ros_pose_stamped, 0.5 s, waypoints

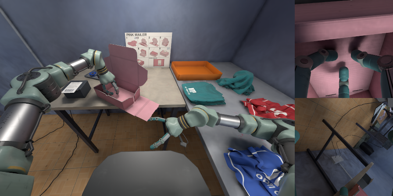R 367 -52 796, -1 77 -64, -9 64 77, 142, tips 0 -85 145, 73 42 145, -73 42 145. L 647 211 871, 0 -23 -97, 99 -12 3, 27, tips 0 22 146, 18 -10 146, -19 -11 146. Base. Camera 106 -4 1292, 74 -1 -67, -2 -100 0
right_pose: {position: {x: 0.3670, y: -0.0522, z: 0.7964}, orientation: {x: -0.044, y: 0.904, z: 0.424, w: 0.015}}
right_gripper: {position: 0.1421}
right_thumb: {thumb_x: 0.0000, thumb_y: -0.0849, thumb_z: 0.1451}
right_index: {index_x: 0.0732, index_y: 0.0421, index_z: 0.1449}
right_middle: {middle_x: -0.0732, middle_y: 0.0423, middle_z: 0.1449}
left_pose: {position: {x: 0.6472, y: 0.2108, z: 0.8706}, orientation: {x: 0.745, y: 0.657, z: -0.074, w: 0.087}}
left_gripper: {position: 0.0273}
left_thumb: {thumb_x: 0.0000, thumb_y: 0.0223, thumb_z: 0.1465}
left_index: {index_x: 0.0180, index_y: -0.0100, index_z: 0.1457}
left_middle: {middle_x: -0.0190, middle_y: -0.0110, middle_z: 0.1462}
base: {forward: 0.0000, left: 0.0000, turn_left: 0.000}

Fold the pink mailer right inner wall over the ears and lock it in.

right_pose: {position: {x: 0.3908, y: -0.0341, z: 0.8732}, orientation: {x: -0.022, y: 0.906, z: 0.422, w: 0.025}}
right_gripper: {position: 0.1230}
right_thumb: {thumb_x: 0.0000, thumb_y: -0.0680, thumb_z: 0.1497}
right_index: {index_x: 0.0573, index_y: 0.0332, index_z: 0.1507}
right_middle: {middle_x: -0.0575, middle_y: 0.0332, middle_z: 0.1508}
left_pose: {position: {x: 0.6455, y: 0.2120, z: 0.8583}, orientation: {x: 0.744, y: 0.658, z: -0.079, w: 0.089}}
left_gripper: {position: 0.0454}
left_thumb: {thumb_x: 0.0000, thumb_y: 0.0220, thumb_z: 0.1467}
left_index: {index_x: 0.0416, index_y: -0.0232, index_z: 0.1527}
left_middle: {middle_x: -0.0194, middle_y: -0.0111, middle_z: 0.1463}
base: {forward: -0.0002, left: 0.0000, turn_left: 0.000}
